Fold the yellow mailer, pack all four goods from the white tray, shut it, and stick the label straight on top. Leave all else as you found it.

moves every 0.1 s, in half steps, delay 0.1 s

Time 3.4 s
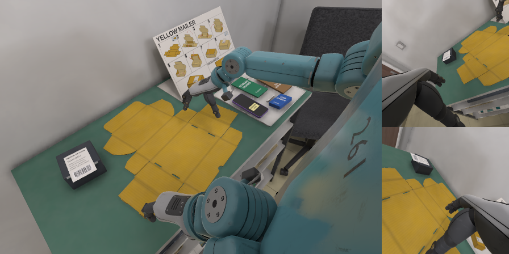C546 R502630393500600500409500541096t515488623i521606624m504606625e582566344 L489615294500600500591500459096t515512623i521394624m504394625e500574211

hold
B498497495
B493489482
B487479466
B480470451
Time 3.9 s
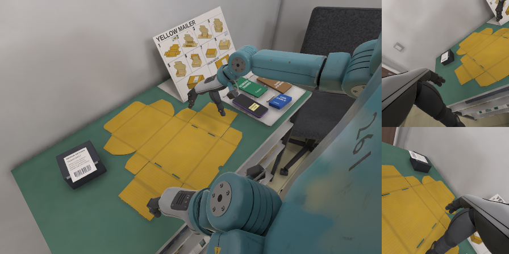C546 R513630398500600500411500546096t515488623i521606624m504606625e591566345 L495615299500600500589500454096t515512623i521394624m504394625e502574216

B476464440
B473462435
B473462436
B476465441
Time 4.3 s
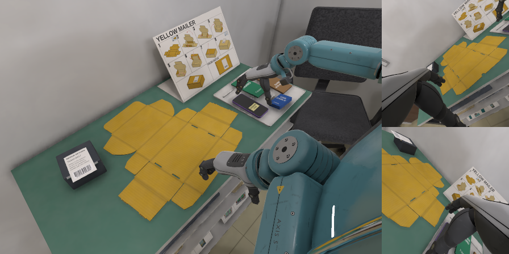C546 R561630411500600500422500562096t515488623i521606624m504606625e626566345 L524615318500600500578500438096t515512623i521394624m504394625e514574235

B481471450
B486479464
B492489481
hold
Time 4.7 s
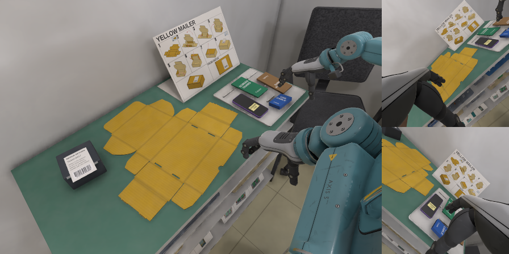C546 R589630415499600500429500571096t515488623i521606624m504606625e645566341 L542615327500600500571500429096t515512623i521394624m504394625e522574245

hold
hold
hold
hold
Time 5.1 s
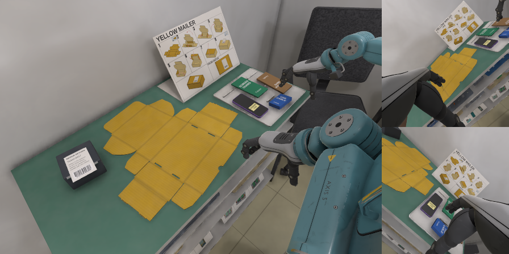C546 R588630414500600500429500571096t515488623i521606624m504606625e646566341 L541615326500600500570500429096t515512623i521394624m504394625e522574245

hold
hold
hold
hold
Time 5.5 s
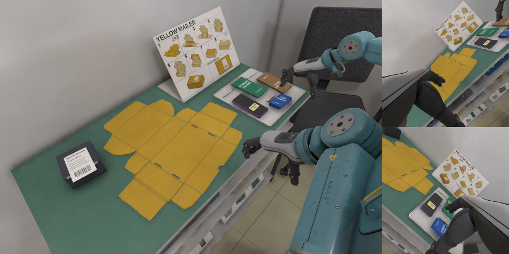C546 R588630414500600500429500571096t515488623i521606624m504606625e646566341 L541615326500600500570500429096t515512623i521394624m504394625e522574245

hold
R456494486494488501500 L450504494501504496500
R412488471488476499500 L400508489502506492500
R393484467486472499500 L376510485500508490500
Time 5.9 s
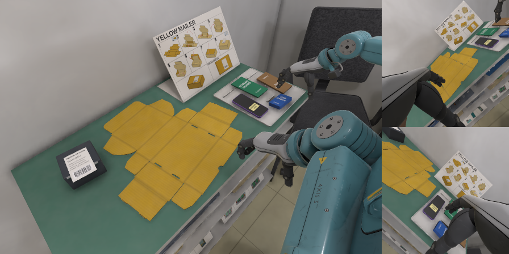C546 R583629412500600497425502567096t515488623i521606624m504606625e645566342 L535616326502600500569499428096t515512623i521394624m504394625e519574243

R393486467485472501500 L378512484500508490500e414476455
R397486468485472501500 L382510487502508490500e415470458
R399486466485472501500 L382508487502506490500
R397484466485472501500 L380510484503506488500
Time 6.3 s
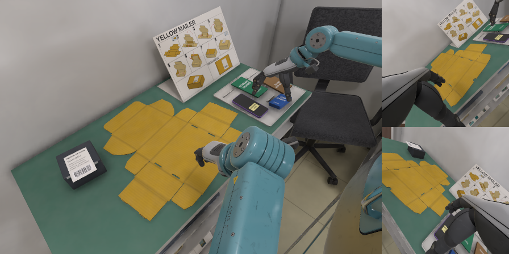C546 R560627405502599487413509549096t515488623i521606624m504606625e632566349 L509618323509600501564495424096t515512623i521394624m504394625e501569234

R395484465485474501500 L380510484502508490500
R395486467485474501500 L382510487500508490500
R403486469486474499500 L382510487500508490500
R439490480492484500500 L382510487502506490500
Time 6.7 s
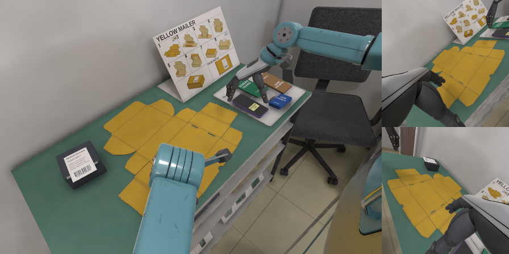C546 R538623397506597477405513529096t515488623i521606624m504606625e613564356 L484620319517598501559490420096t515512623i521394624m504394625e488561227

R479496493498494501500 L382510485502506490500
L384508485502508490500
L392506487502506490500
L432504492501504494500
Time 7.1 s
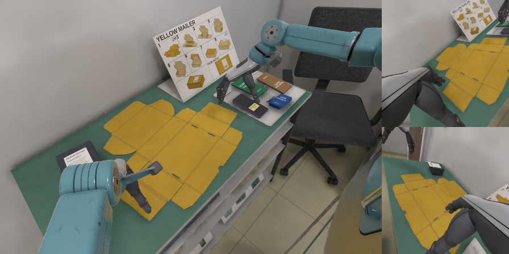C546 R533622395507597475404513524096t515488623i521606624m504606625e606561358 L459622316525597501554487417096t515512623i521394624m504394625e479553228

L476502498
hold
hold
hold
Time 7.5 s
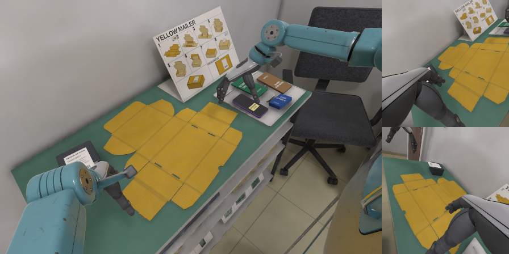C546 R533622395507597475404513524096t515488623i521606624m504606625e606561358 L453622316526597501553486416096t515512623i521394624m504394625e476550230

hold
L500502498
R500502500 L502504499
hold
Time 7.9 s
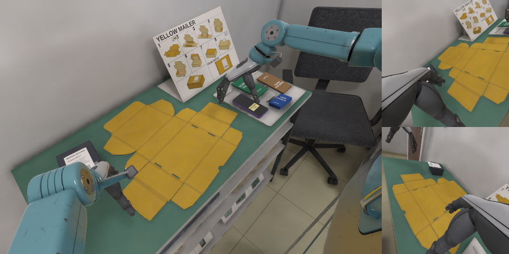C546 R533623395507597475404513524096t515488623i521606624m504606625e606561358 L453623316526597501553486416096t515512623i521394624m504394625e476551230

R498500500
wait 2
L500498500
hold
Re500508498 Le492498498
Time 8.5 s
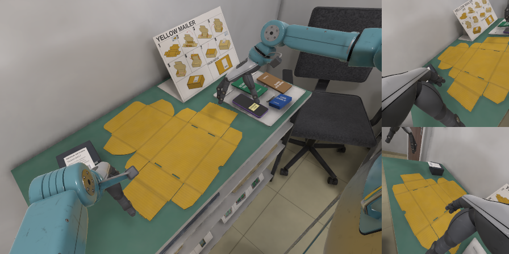C546 R533623395507597475404513524096t515488623i521606624m504606625e606561358 L453623316526597501553486416096t515512623i521394624m504394625e477551230

hold
R500500500e504516501 Le493508494
Re505518503 Le494512492
Re505522503 Le494516492
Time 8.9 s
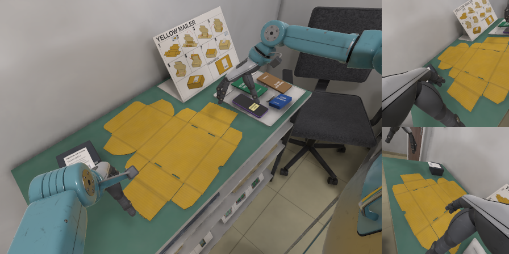C546 R533623395507597475404513524096t515488623i521606624m504606625e606564358 L453623316526597501553486416096t515512623i521394624m504394625e475552229

Re505520503 Le494514492
R500498500e507524504 L500498500e492516492
Re507526506 Le492518492
Re507530506 Le490520491
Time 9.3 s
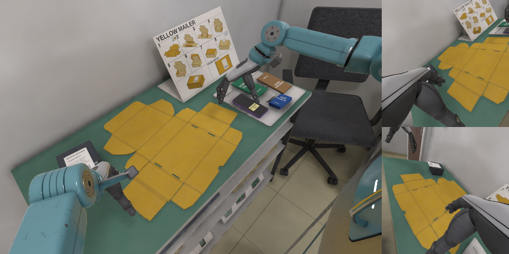C546 R533623395507597475404513524096t515488623i521606624m504606625e607568358 L453623316526597501553487416096t515512623i521394624m504394625e474554228

Re505532505 Le490522491
Re504534507 Le490524491
Re504534509 Le490524491
Re504536509 Le487526493
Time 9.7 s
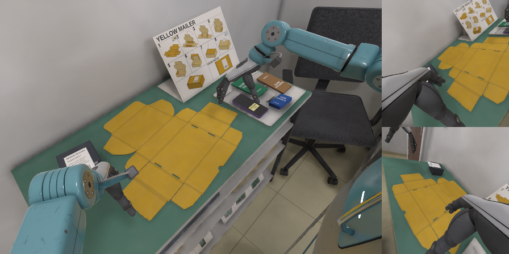C546 R533623395507597475404513524096t515488623i521606624m504606625e609577360 L453623316526597501553487416096t515512623i521394624m504394625e471561225

Re504536511 Le487526493
Re502536511 Le487528493
R500498500e502536511 Le489528495
Re499536512 Le489528495
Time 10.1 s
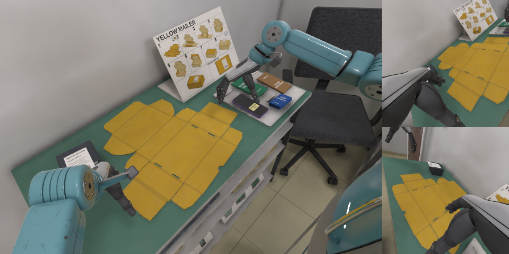C546 R533622395507597475404513524096t515488623i521606624m504606625e609583361 L453623316526597501553487416096t515512623i521394624m504394625e469565224

Re499536512 Le487526495
Re497536514 Le486526497
Re497534514 Le488528497
R500500500e497534514 Le488528497
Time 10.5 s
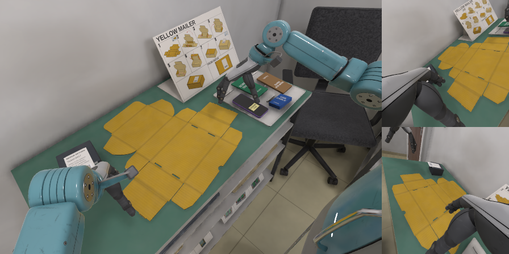C546 R533622395507597475404513524096t515488623i521606624m504606625e609591364 L453622316526597501553487416096t515512623i521394624m504394625e467571223

Re494534515 Le488528499
Re494534515 Le488528499
Re494534515 Le487528501
Re492534517 Le487528501
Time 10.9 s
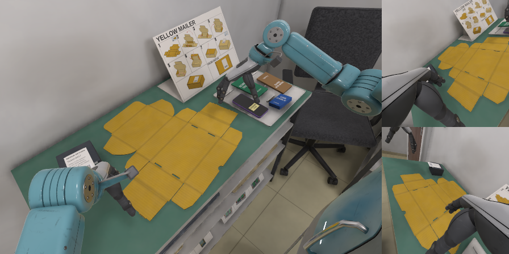C546 R533622395507597475404513524096t515488623i521606624m504606625e609598367 L453623316526597501553486416096t515512623i521394624m504394625e464577223

Re490534516 Le487528501
Re490532516 Le487528503
Re490532516 Le487528503
Re490532518 Le487528503
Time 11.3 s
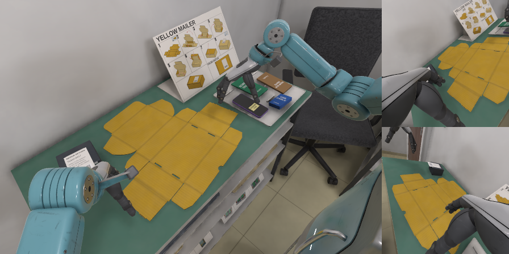C546 R533622395507597475404513524096t515488623i521606624m504606625e606607371 L453622316526597501553487416096t515512623i521394624m504394625e461585223

Re488532518 Le486528505
Re488530518 Le486528505
R500502500e486530517 Le486528505
Re486528517 Le486526505
